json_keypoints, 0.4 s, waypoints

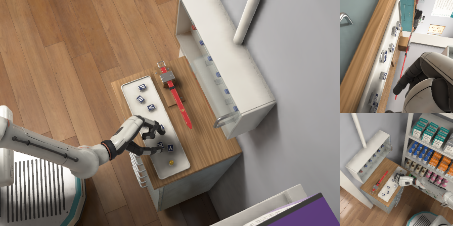R 723 -59 61, 83 -22 -52, 28 96 3, 22, tips 21 36 176, 22 98 178, 9 62 105, -14 57 94, -31 55 84. Base. Camera 652 -423 1361, 9 33 -94, 99 -16 4
{"arm": {"points": [623.5, -32.0, 122.4, 717.0, -78.9, 59.9, 728.7, -38.2, 61.1], "thumb": [21.2, 36.2, 176.3], "index": [21.6, 98.0, 178.3], "middle": [9.0, 61.8, 105.1], "ring": [-14.1, 57.4, 94.1], "little": [-30.6, 55.5, 84.2]}, "base": [0.0, 0.0, 0.000]}

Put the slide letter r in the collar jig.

{"arm": {"points": [619.3, -80.0, 120.5, 724.2, -81.6, 58.5, 717.4, -40.1, 60.2], "thumb": [21.0, 35.6, 176.3], "index": [21.1, 97.6, 178.2], "middle": [8.9, 62.2, 105.0], "ring": [-14.1, 57.5, 94.2], "little": [-30.2, 55.6, 83.8]}, "base": [0.1, -0.2, 0.000]}
